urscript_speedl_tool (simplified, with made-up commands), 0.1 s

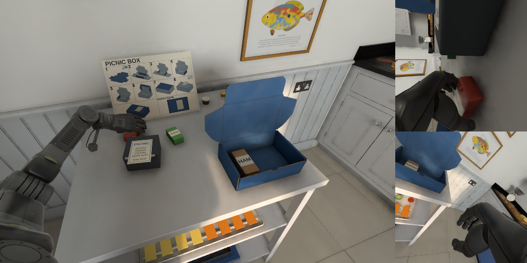R 417 397 157, 3 98 21, 15 -21 97, 29, tips 15 25 124, 21 69 125, 4 69 125, -12 69 122, -27 72 109. L -299 518 659, -4 74 67, -100 0 -5, 78, tips 15 0 125, 21 -93 125, 4 -93 125, -13 -94 122, -28 -89 108. Base. Head 27 37. Camera 1400, -1 63 78, 100 2 0

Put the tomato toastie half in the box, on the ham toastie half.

right: speedl(in_tool([0.000, 0.000, 0.000, 0.00, 0.00, 0.00]), a=5)
right: rq_move(177)
right: set_thumb([0.000, 0.000, 0.000])
right: set_index([0.000, 0.000, 0.000])
right: set_middle([0.000, 0.000, 0.000])
right: set_ring([0.000, 0.000, 0.000])
right: set_little([0.000, 0.000, 0.000])
left: speedl(in_tool([0.000, 0.000, 0.000, 0.00, 0.00, 0.00]), a=5)
left: rq_move(65)
left: set_thumb([0.001, -0.015, 0.001])
left: set_index([0.000, 0.026, 0.000])
left: set_middle([0.000, 0.024, 0.000])
left: set_ring([0.000, 0.025, 0.000])
left: set_little([0.000, 0.024, 0.005])
set_base([0.000, 0.000, 0.00])
set_head([0.00, 0.00])
